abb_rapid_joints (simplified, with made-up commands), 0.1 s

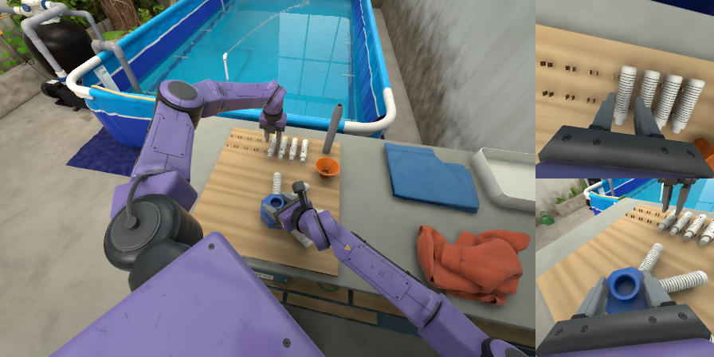R joints 61 0 87 90 37 37 8, 356 293 98, 10 83 -55, 99 -12 0, 60. L joints 99 60 55 64 83 75 15, 568 528 70, 8 6 -100, 58 -82 0, 34. Torso joints 769. Base. Head 47 53. Camera 102 55 677, 41 44 -80, 73 -68 0
T_ROB_R: MoveAbsJ [60.9,-0.4,86.5,90.3,36.8,36.5,8.0], v10, fine, tool0;
T_ROB_R: g_MoveTo 59.5;
T_ROB_L: MoveAbsJ [99.3,59.9,54.9,64.2,82.5,74.7,15.3], v10, fine, tool0;
T_ROB_L: g_MoveTo 34.3;
Set_torso [769.1];
Set_base [0.0,0.0,0.0];
Set_head [47.2,52.7];

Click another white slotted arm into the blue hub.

T_ROB_R: MoveAbsJ [64.8,-0.6,84.3,88.2,50.8,32.0,-1.3], v200, fine, tool0;
T_ROB_L: MoveAbsJ [98.7,59.4,55.1,62.7,83.1,74.2,14.3], v60, fine, tool0;
Set_head [47.1,52.6];
